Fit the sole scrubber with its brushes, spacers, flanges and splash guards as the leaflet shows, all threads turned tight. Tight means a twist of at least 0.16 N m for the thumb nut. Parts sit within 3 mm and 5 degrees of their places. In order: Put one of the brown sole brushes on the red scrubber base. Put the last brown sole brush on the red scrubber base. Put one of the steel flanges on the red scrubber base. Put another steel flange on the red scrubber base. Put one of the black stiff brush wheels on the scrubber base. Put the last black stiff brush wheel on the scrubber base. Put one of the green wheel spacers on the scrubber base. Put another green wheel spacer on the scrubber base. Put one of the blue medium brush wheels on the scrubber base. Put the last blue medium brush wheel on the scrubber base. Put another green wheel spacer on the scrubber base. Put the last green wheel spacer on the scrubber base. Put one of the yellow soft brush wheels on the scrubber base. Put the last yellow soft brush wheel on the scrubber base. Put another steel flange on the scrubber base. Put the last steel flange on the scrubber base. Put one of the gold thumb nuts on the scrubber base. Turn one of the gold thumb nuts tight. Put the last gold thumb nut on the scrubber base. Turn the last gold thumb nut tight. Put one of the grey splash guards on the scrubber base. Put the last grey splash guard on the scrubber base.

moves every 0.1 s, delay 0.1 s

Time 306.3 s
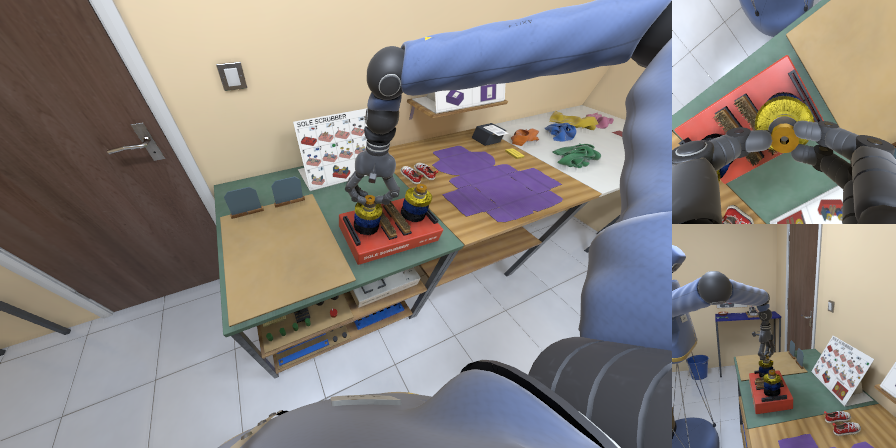C548 R528627387500600500407500537023t500475658i515520660m485520660e628513356 E488547

R500499499500549500500
R500498499500549500500
R500499499500543500500e502496498
R500499499500535500500e497481495
R499498499500522500500e495482496
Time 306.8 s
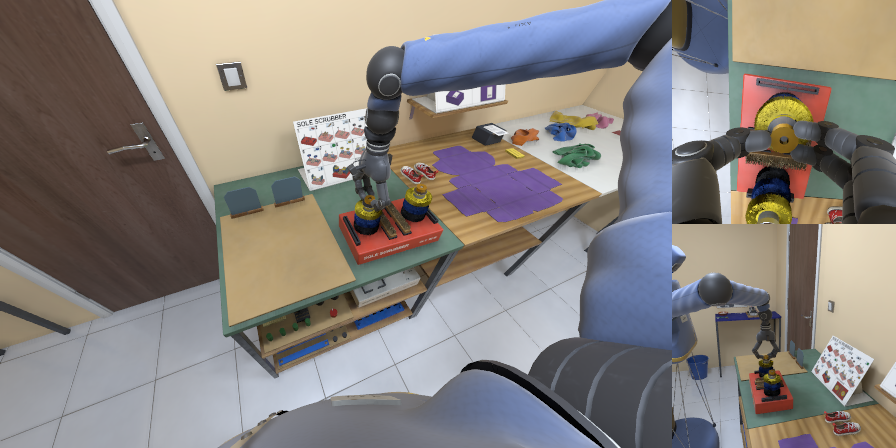C548 R528627387500600500466500594023t500474658i515520660m485519660e628514356 E488547

R499498499500509500500
hold
hold
R500499499500498500500t500505498i500495498m500496498
R500499499500496500500t500501500i500499500m500499500
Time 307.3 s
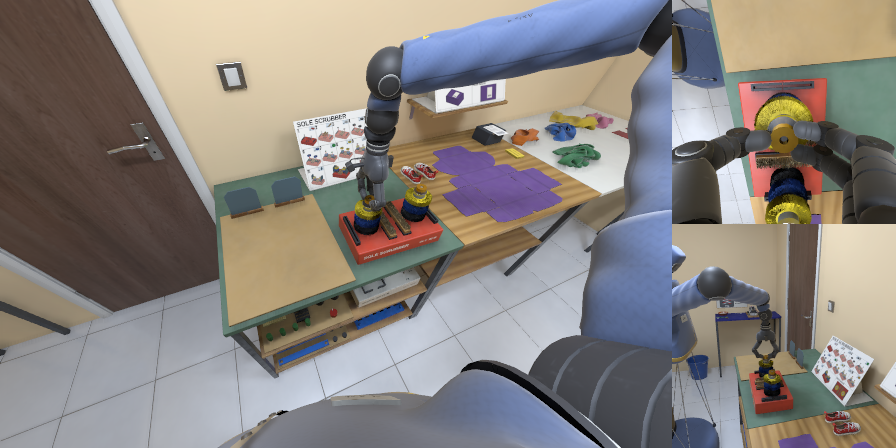C548 R528627387500600500479500598023t500474658i515520660m485519660e626509355 E488547

R500498499500493500500t500499500i500501500m500501500
R500499499500489500500t500498500i500502500m500503500
R499499499500479500500t500497500i500503500m500504500e501498499
R499499499500470500500t500496500i500503500m500504500
R499498499501461500500i500503500e500496498
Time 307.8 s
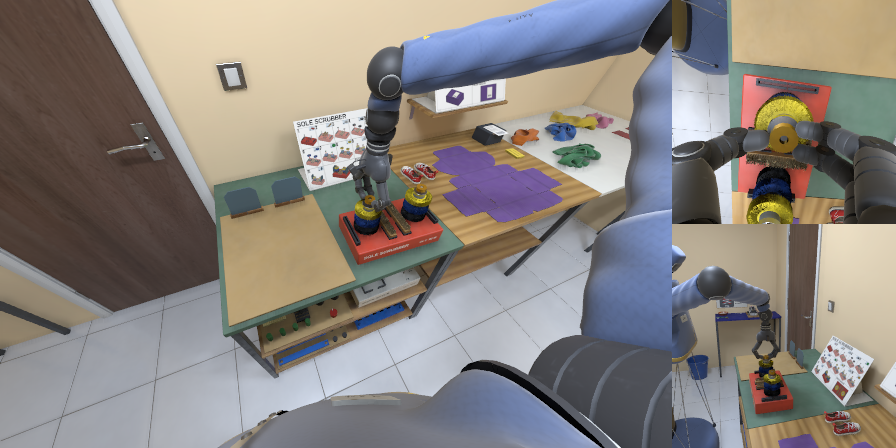C548 R528627387500600500456500590029t500471659i515523660m485522660e626509355 E488547

R499499499501455500500t500499500i500503500m500503500
R499498499500452500500t500502500e499494498
R499498499500451499500m500502500
R499498499501451499500
R499499498500451500500t500501500e498497499
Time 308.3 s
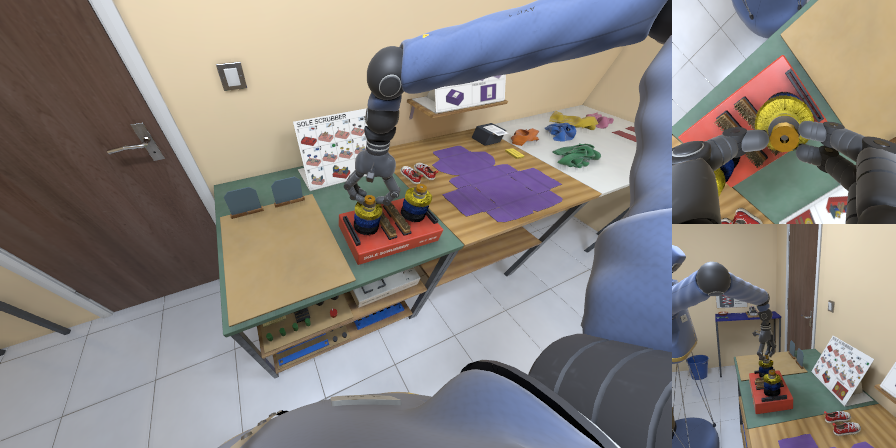C548 R528627388500600500404500527033t500471659i515526661m485526660e625505354 E488547

R499499499500451500500
R498498499500451500500e498495499
R498499499500451500500
R499498499501451500500e498494498
R499499498501451500500
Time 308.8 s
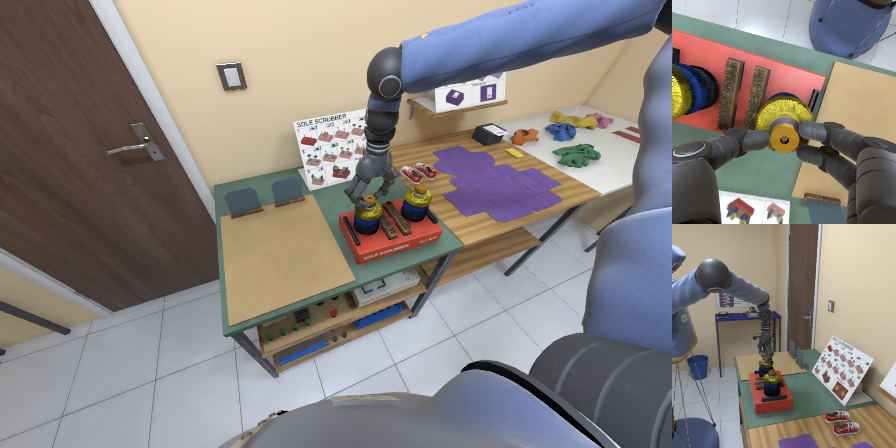C548 R528627388500600500419500441032t500472659i515526661m485526660e624503354 E488547

R499498498501451500500e497494498
R499499498500451499500
R499498499500451499500e497494499
R499499499500451500500
R499498499500451500500e498494498
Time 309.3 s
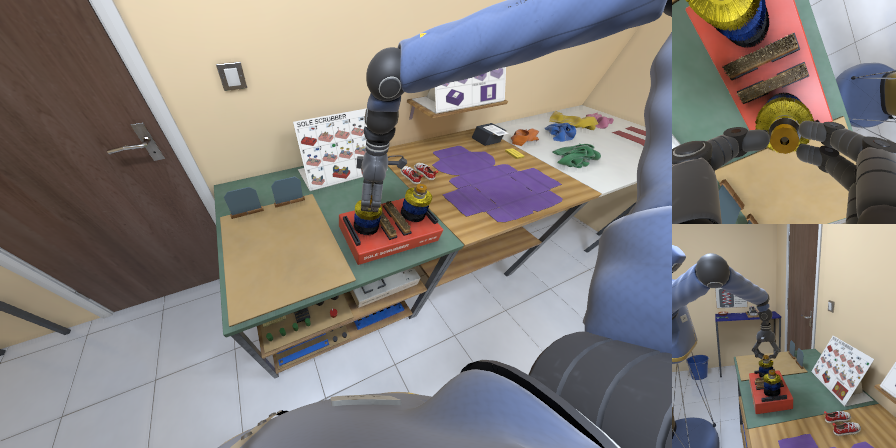C548 R528627387500600500496500400032t500472659i515526661m485526660e622498353 E488547

R499498498501452500500
R499498498501452500500e497493498
R499499498500451500500
R499498499500451500500e496493498
R500499499501451500500
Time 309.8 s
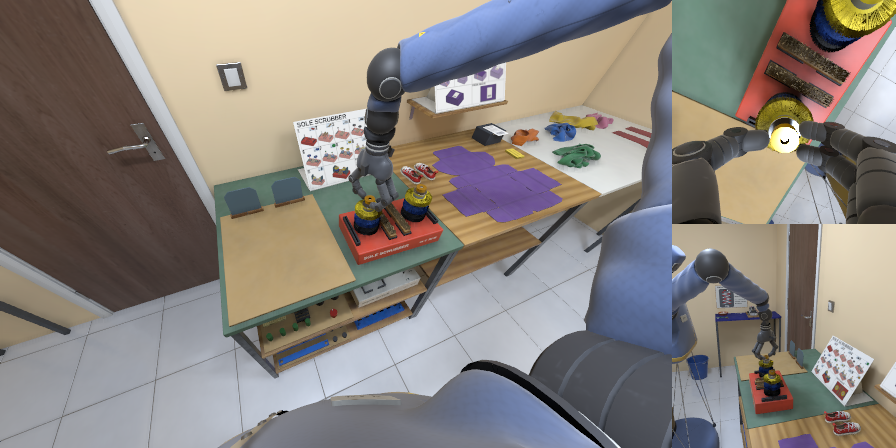C548 R528627387500600499575500434032t500472659i515526661m485526660e620494352 E488547

R499498498501451500500
R500499498500451499500e496493499
R500499499500451499500
R499498499500451500500e495492498
R499499498500451500500
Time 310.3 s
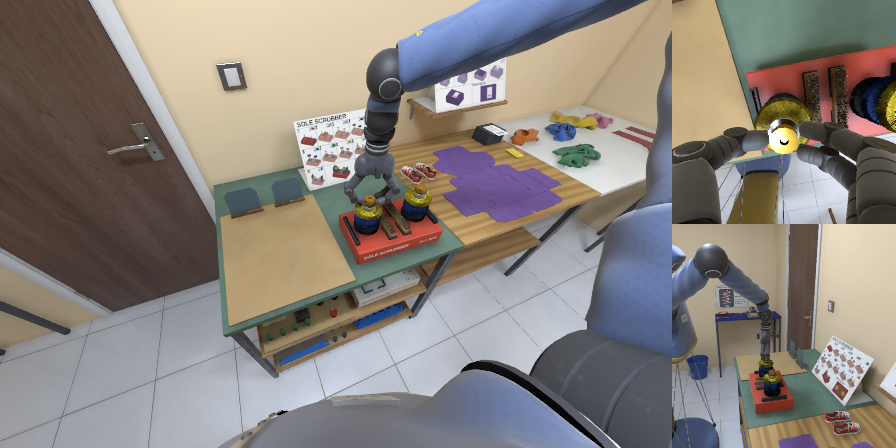C548 R528627387500600500598500518032t500472659i515526661m485526660e618490351 E488547

R500498499501451500500e496493497
R500499499501451500500
R500498499500455500500
R499498499500463500500e508513504
R499498500500475500500e514521506
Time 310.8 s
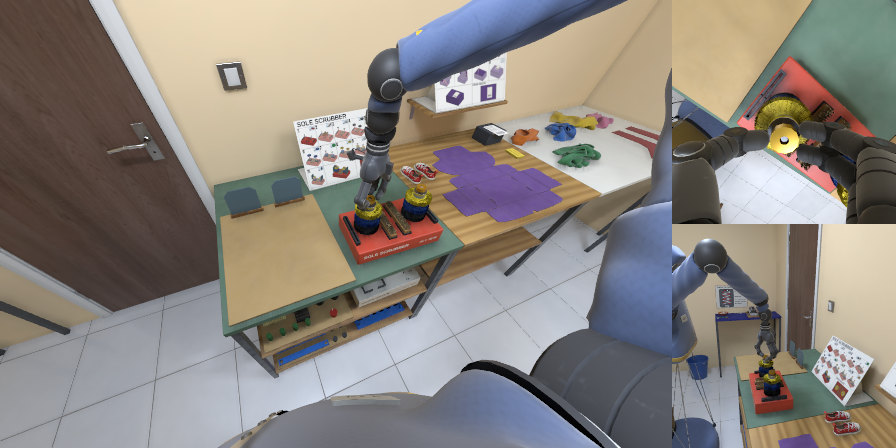C548 R528627387500600500551500586033t500472659i515526661m485526660e615486349 E488547

R500500499500488500500
hold
hold
Rt500501500
R499498499
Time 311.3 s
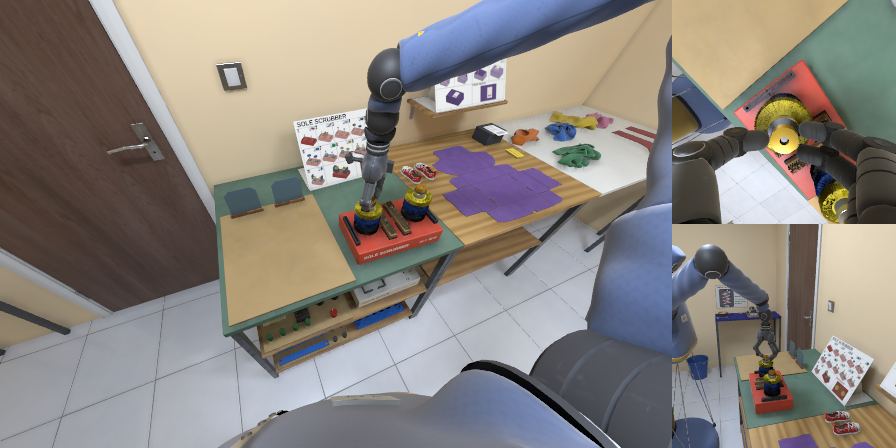C548 R528627387500600500536500593033t500471659i515526661m485526660e618490350 E488547

Rt500504500i500496500m500496500
R500499499500501500500t500505500i500494500m500495500e504508502
R499499499500502500500t500500499m500495500e507513504
R499499499500503500500t500499500i500494500m500495500e507515504
R500499500500504500500t500500499i500499499m500499499e507513503
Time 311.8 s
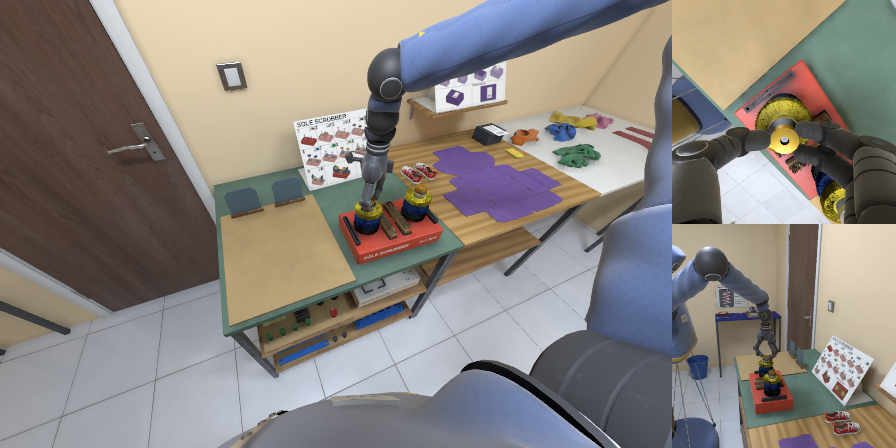C548 R528627387500600500538500592027t500473659i515522661m485522660e619493351 E488547

R499498499500505500500t500504498i500498498m500498498e505510502
R499498498500508499500t500507497i500497498m500497498
R499499498500515499500t500505499i500498499m500499500
R499498499500524500500t500504499m500499500
R500498499500535501500t500504498i500497498m500498499
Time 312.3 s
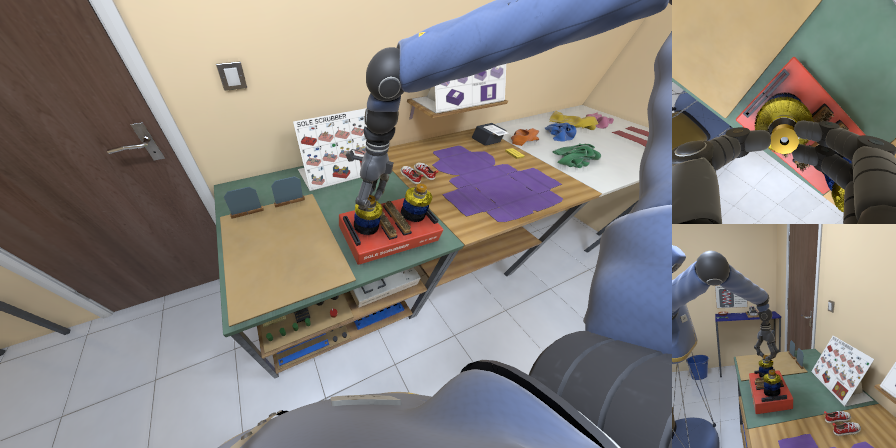C548 R528627387500600499555500584025t500474658i515521660m485521660e621496352 E488547

R500499499500544500500t500505498i500496498m500497499e505508502
R499499499500548500500t500506497i500495497m500496498
R499498499500550500500t500507497i500495498
R499499499500550500500e505509501
R499498499500549500500t500508497i500493498m500495499
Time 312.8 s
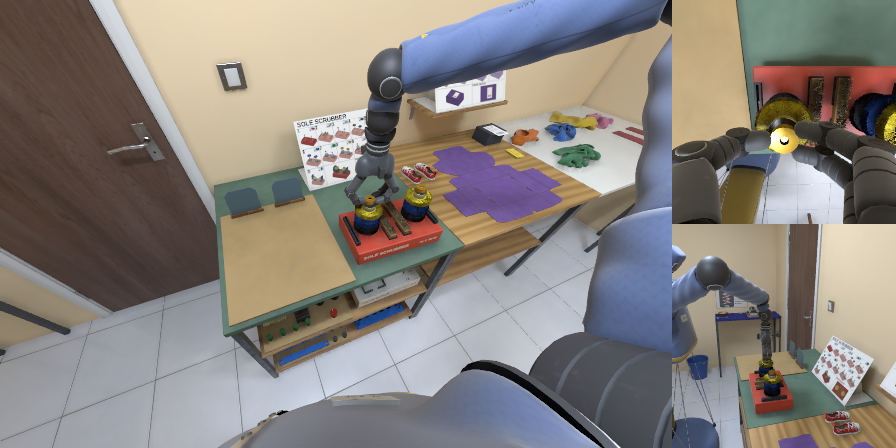C548 R528627387500600500600500508024t500474658i515521660m485520659e623501353 E488547

R499498499500549500500i500494498
R499499499500549500500e504509502
R500499499500549500500
R500498499500549500500e502508502
R499499499500548500500e501500500
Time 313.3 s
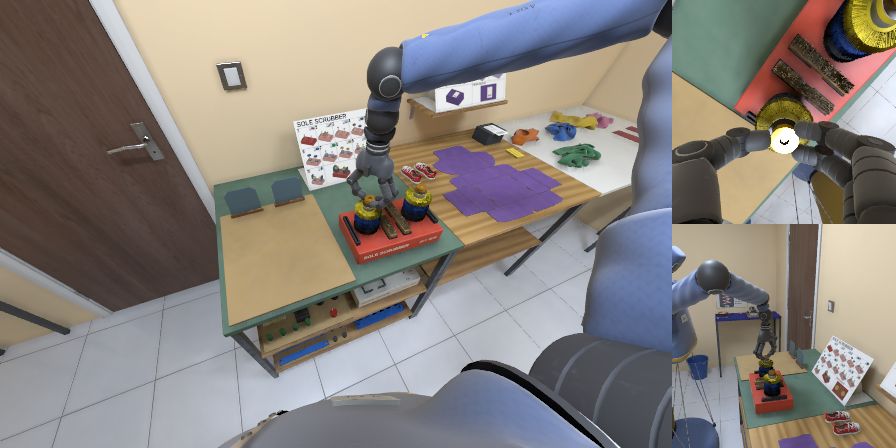C548 R528627387500600500575500434024t500474659i515521660m485520660e625504354 E488547

R499499499500548500500e500499500
R499498499500548500500
R500499500500549500500e504507501
R500499499500549501500
R500498499500549500500
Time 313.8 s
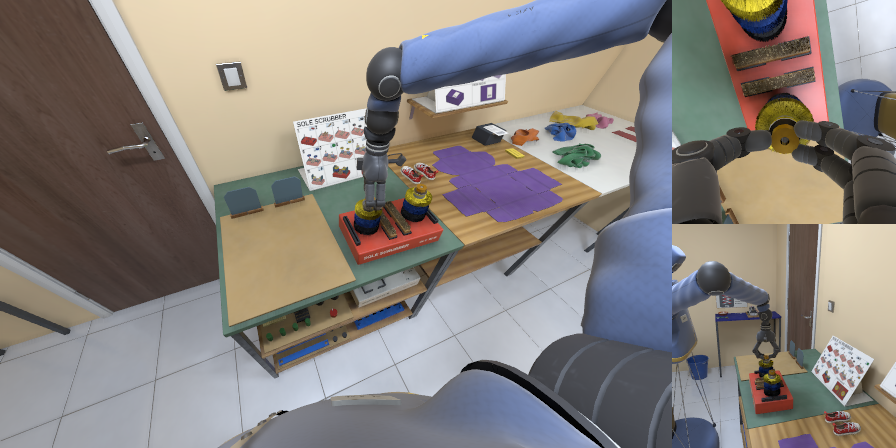C548 R528627387500600500496500400024t500475659i515521660m485521660e625505354 E488547

R500499499500549500500e503508502
R499499499500550500500
R499499499500550500500e504507501
R500499499500549500500
R500498499500549500500e503507501
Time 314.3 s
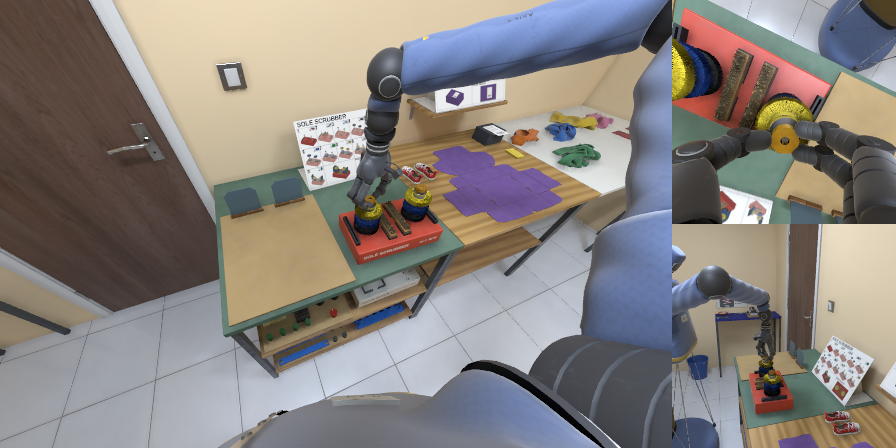C548 R528627388500600500419500442023t500475659i515521660m485520660e626508355 E488547

R500499499500550500500
R500499499500550500500e504508501
R500499499500549500500
R499499499500549500500e503507501
R499499499500549500500
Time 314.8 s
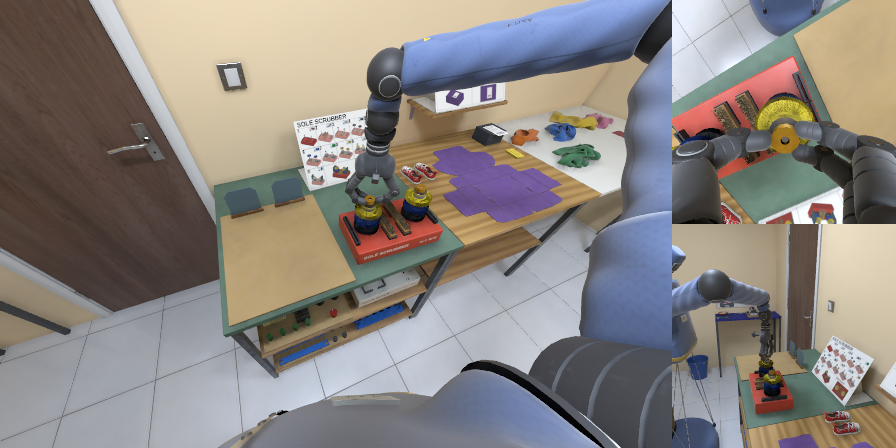C548 R528628387500600500404500527023t500475658i515521660m485520660e627512356 E488547

R499498499500549500500e503507501
R500499499500549500500
R499499499500547500500e502503500
R499499500500540500500e498489497
R499499500500529500500e496480495
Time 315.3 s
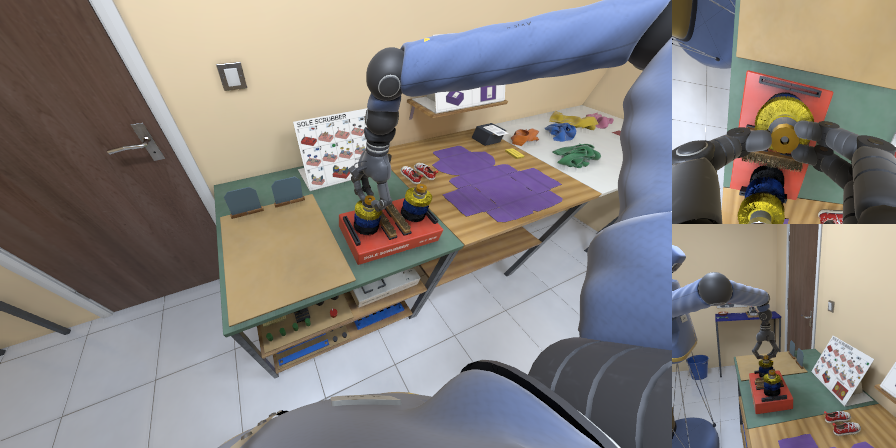C548 R528627387500600500459500591023t500475658i515521660m485520660e628514356 E488547

R499498499500515500500
hold
R500499500
hold
R499498499500500500500
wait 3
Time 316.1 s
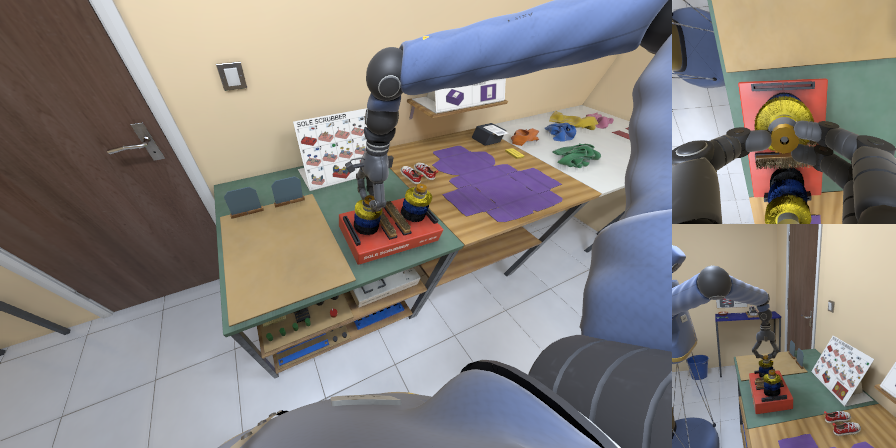C548 R528627387500600500478500598023t500475659i515521660m485520660e626509355 E488547

R500499499500498500500t500506498i500495498m500497498
R500499500500496500500t500502499i500498499m500499499
R500498500500493500500t500499500i500501500m500501500
R500499500500488500500t500498500i500502500m500502500
R499499499500479500500t500497500i500504500m500504500
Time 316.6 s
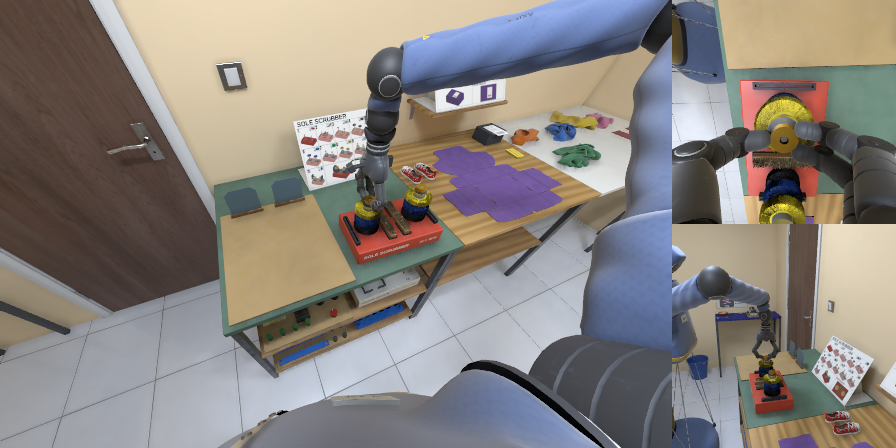C548 R528627387500600500471500596026t500473659i515522660m485520660e626509355 E488547

R499499499500470500500t500497500m500504500e500497499
R499498499501461500500t500497500i500503500
R499498499501455500500t500500499i500503500m500503500e499495498
R499498499500452500500t500501500i500502500
R499498499500451499500t500502500m500502500e498495499
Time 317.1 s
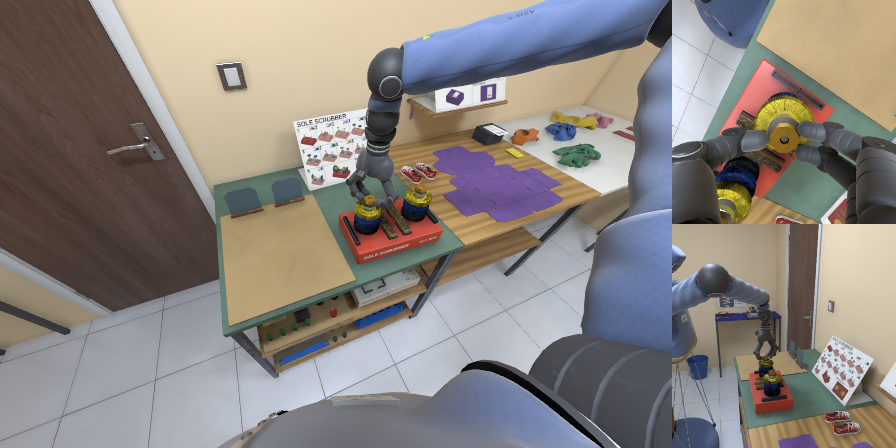C548 R528627388500600500419500558033t500470658i515526661m485525660e626507354 E488547

R499499499500451499500
R498499499500451500500e498494499
R498499499500451500500
R499498498501451500500e498495498
R499498498501451500500
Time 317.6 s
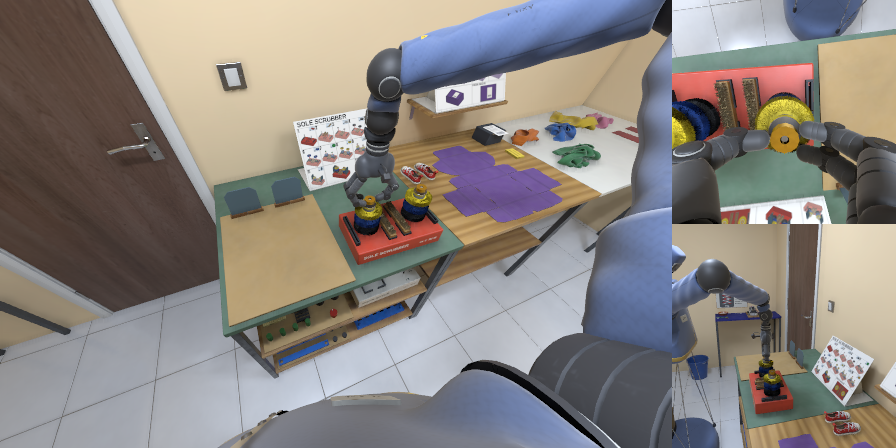C548 R528628388500600500404500473033t500472659i515527661m485526660e624503354 E488547

R499498499500451500500e499495498
R499499499500452500500
R499499499501452500500e498494498
R499498498501451500500
R499498498500451499500e496493499
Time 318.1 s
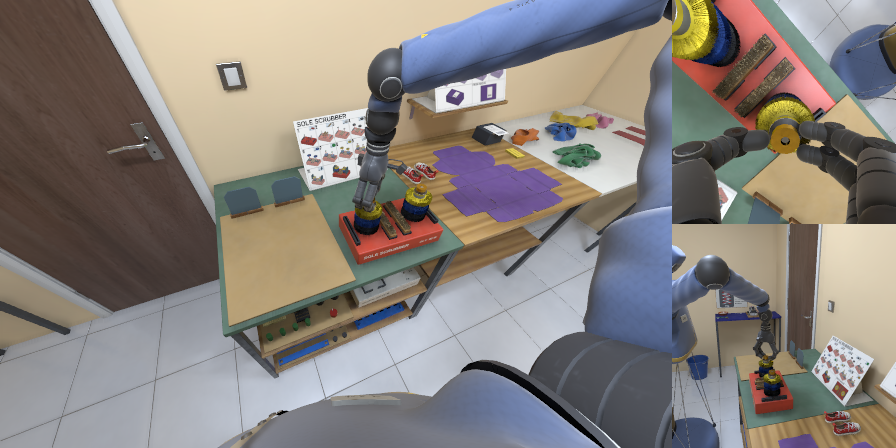C548 R528627388499600500469500405033t500472659i515527661m485526660e623499352 E488547

R499499498500451499500
R498499499501451500500e498494498
R499499499501451500500
R499498498500451500500e497493498
R500498498500451500500
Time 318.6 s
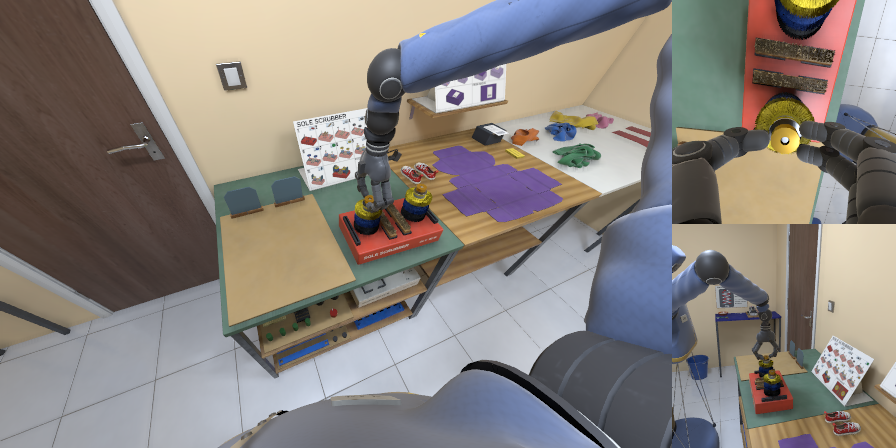C548 R528627387500600500548500412033t500472659i515527661m485526660e621495352 E488547

R499498499500451500500
R499498499501452500500e496493498
R499499499501452500500
R500499498501451499500
R500499498500451499500e494493499
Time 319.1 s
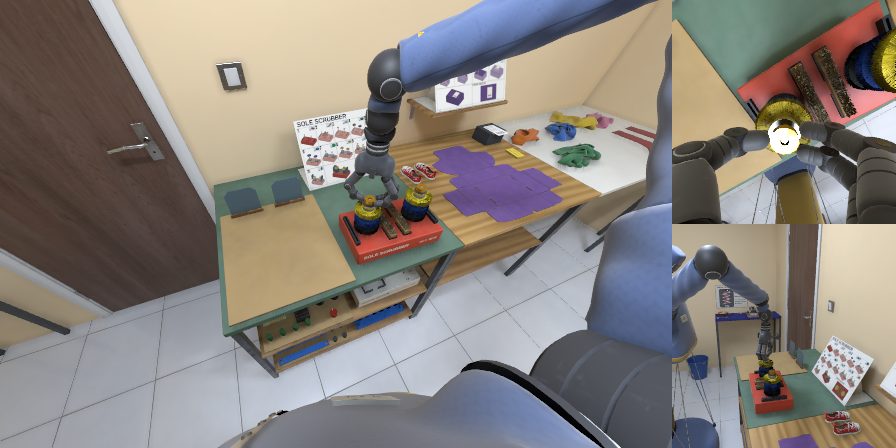C548 R528627387500600500598500482033t500472659i515527661m485526660e618491351 E488547

R500498499500451500500
R499498499500451500500e496492497
R499498498500451500500
R500499499500451500500e495492498
R499498499501455500500e500499500
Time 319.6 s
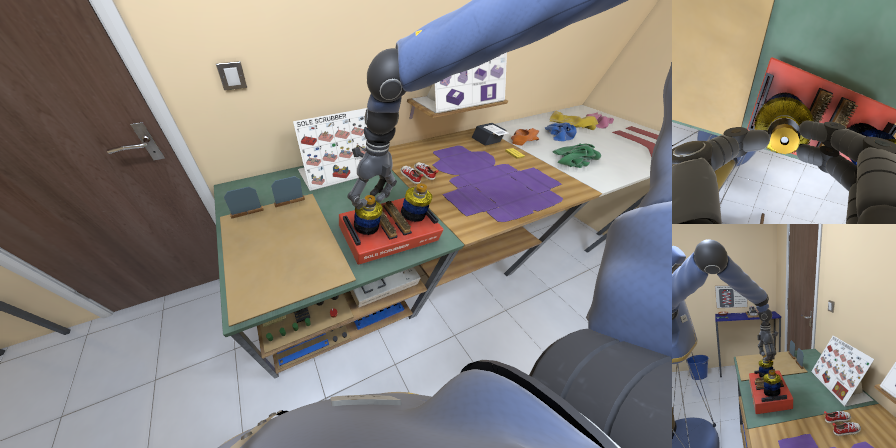C548 R528627387500600499575500566033t500472659i515527661m485526660e615486349 E488547

R500498499501463500500e509514504
R500499499500474500500e513521506
R500499500500488500500
R499499499
hold
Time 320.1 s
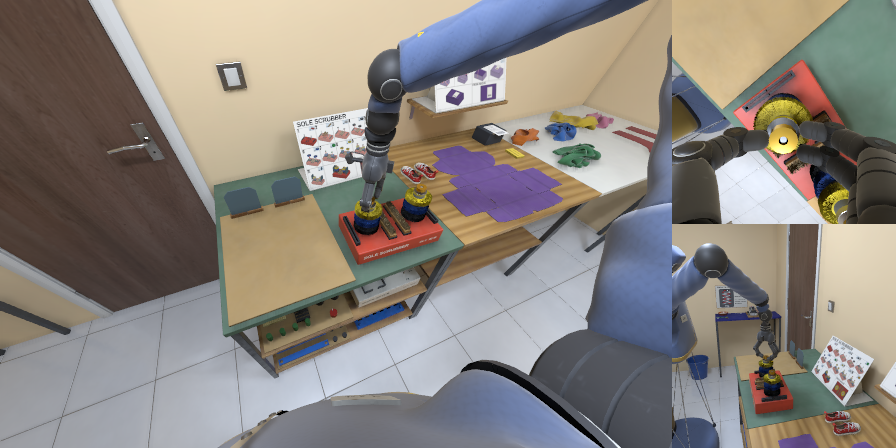C548 R528627387500600500536500593033t500471659i515527661m485526660e617490350 E488547

hold
R499498499500501500500i500494500m500495500e505509502
R500499499500503500500e507514504
R500499499500504500500m500495500e508515504
R499499499500504500500i500494499m500495500e506513504
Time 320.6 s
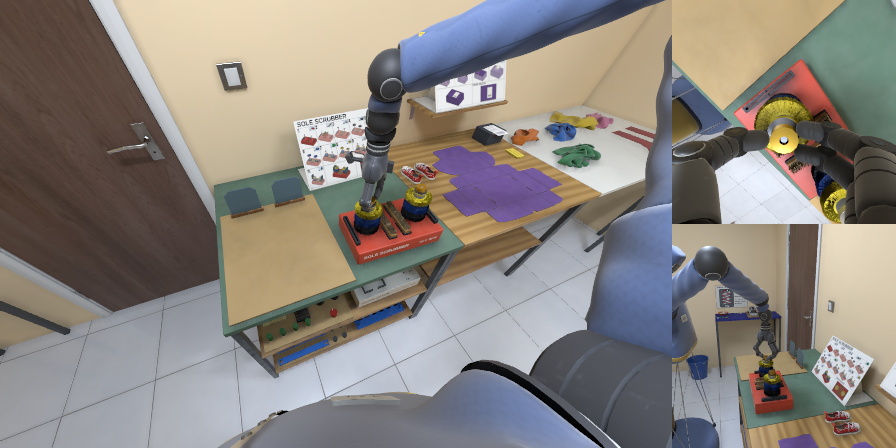C548 R528627387500600500539500592029t500472659i515522661m485523660e619492351 E488547

R499499499500505500500i500500499m500495500e504510503
R499498499500507500500m500495500e503507502
R499499498500515500500t500503499i500498499m500500499
R499499498500525500500t500506498i500495499m500498498
R499499498500537500500t500505498e504507501
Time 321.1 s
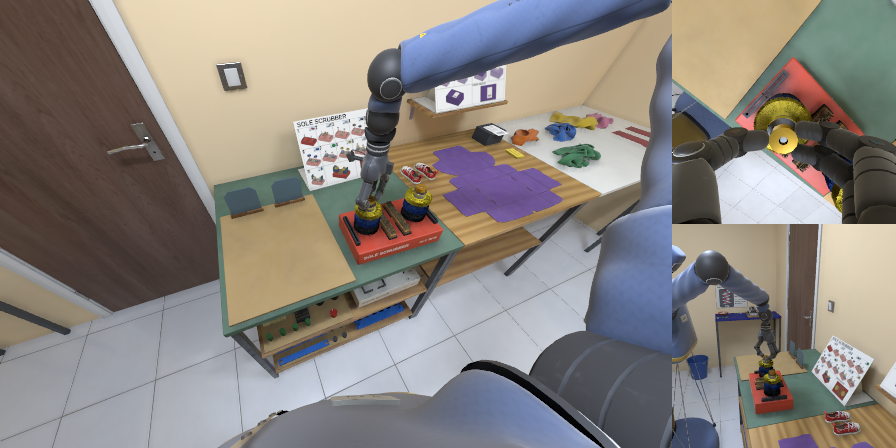C548 R528628387500600500560501580025t500473658i515521660m485520660e621497352 E488547

R499498499500545500500t500505498i500496498m500496498
R499498499500548500500t500505498i500496498m500495498
R499499499500549500500t500506498i500495498e504510503
R498499499500550500500t500507497m500495498
R498498499500550500500i500495498
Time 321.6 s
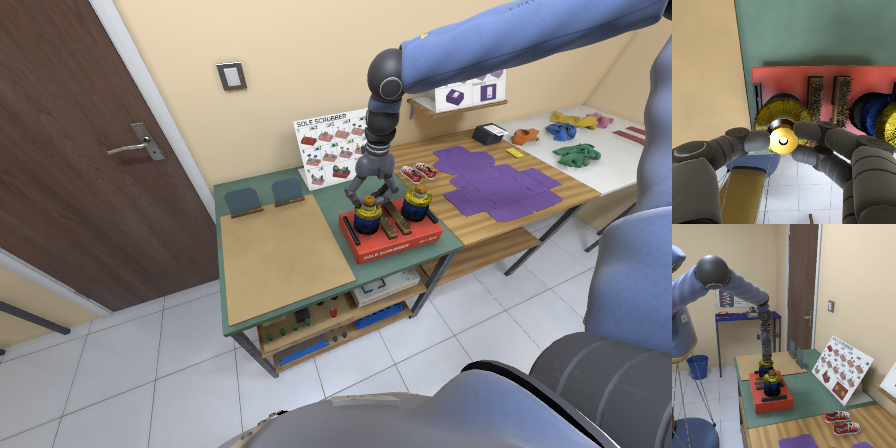C548 R528628387500600500599500516024t500474658i515520660m485519660e623500353 E488547

R499498499500549500500t500508497i500493497m500493497e504508501
R499499499500549500500
R499498499500549500500
R499498500499550500500e504509502
R499499500500549500500
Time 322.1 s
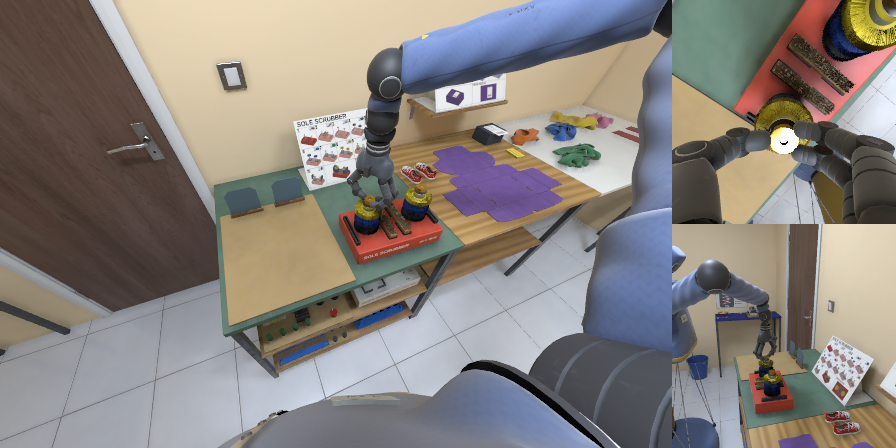C548 R528627387500600500574500432023t500474658i515520660m485519660e624503354 E488547

R499498500500548500500e500499500
R499498500500548500500
R499499500500548500500e502502500
R500499500500549501500
R500498500500549500500
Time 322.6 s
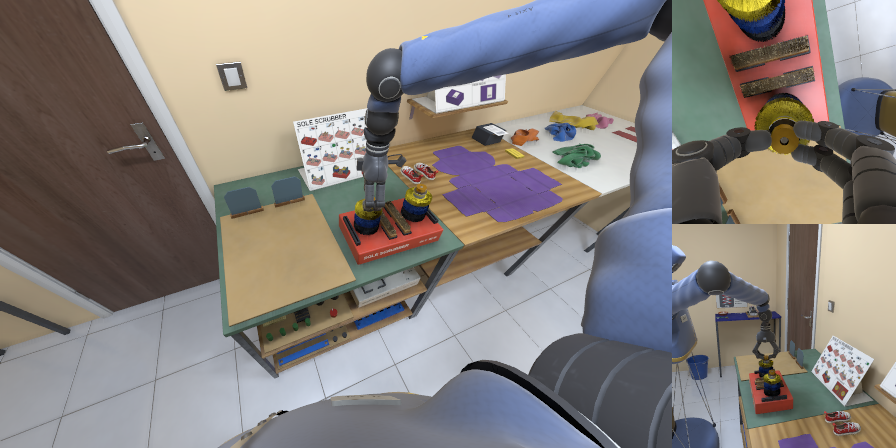C548 R528627387500600500494500400023t500475658i515520660m485520660e625504354 E488547

R500499500500549500500e503508502
R500499500500550500500
R500498500500550500500e504507501
R500499500500549500500
R500499499500549500500e504507501
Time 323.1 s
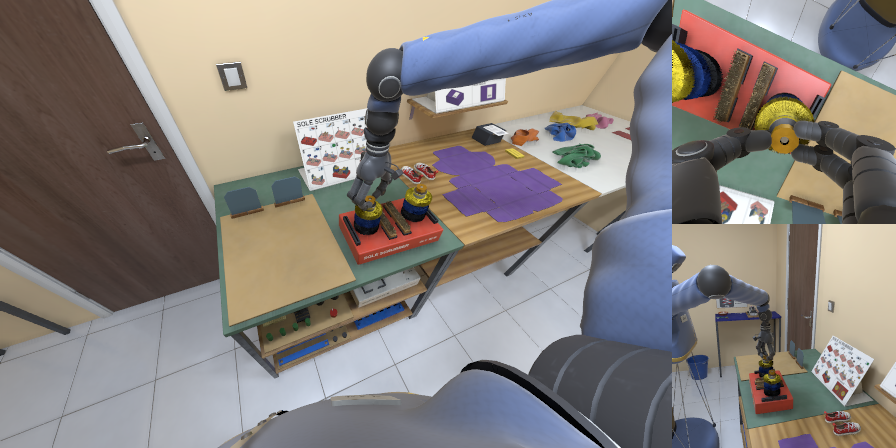C548 R528628388500600500418500443023t500475658i515520660m485520660e626508355 E488547

R500498499500550501500
R500498500500550501500e504507500
R500499499500549500500
R500498499499549500500
R500499499499549500500e504509501
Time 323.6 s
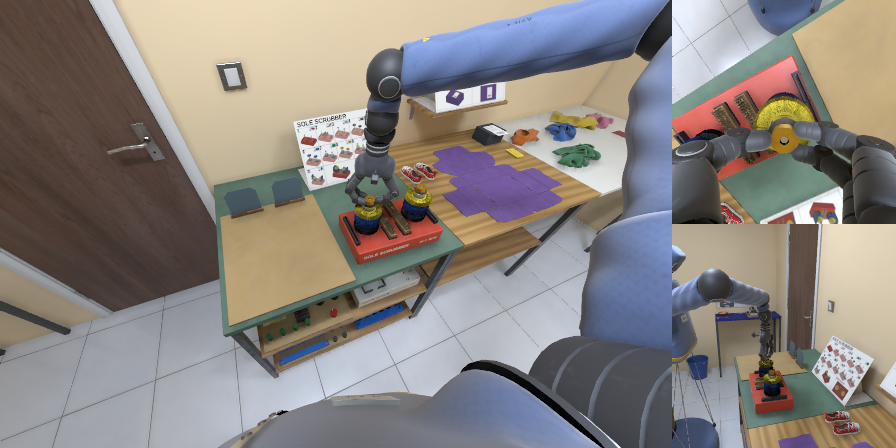C548 R528628387500600500404500529023t500475658i515520660m485520660e627511356 E488547

R500499499500550500500
R500498499500550500500e503505500
R500498499500546500500e502500499
R500499499500538500500e498488497
R500499499500527500500e496481495
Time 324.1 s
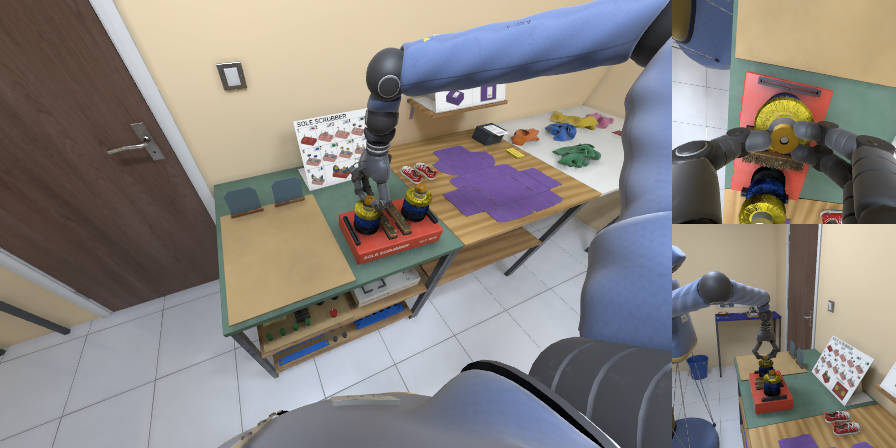C548 R528628387500600500460500592023t500475658i515520660m485519660e627513356 E488547

R500498499500514500500
hold
hold
R500498499500498500500t500506498i500494498m500494498
R500498499500496500500t500503499i500497499m500498499
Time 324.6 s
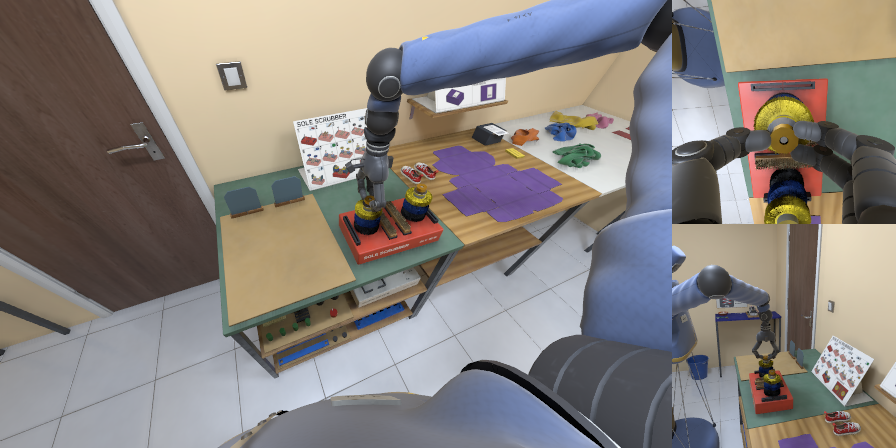C548 R528628387500600500478501598023t500474659i515520660m485519660e626508355 E488547

R500499499501493500500t500499500i500501500m500501500
R500499499501488500500t500498500i500502500m500502500
R500499499500479500500t500497500i500503500m500503500e501498499
R499499499500470500500t500496500i500503500m500504500
R499498499500461500500i500503500e499497499
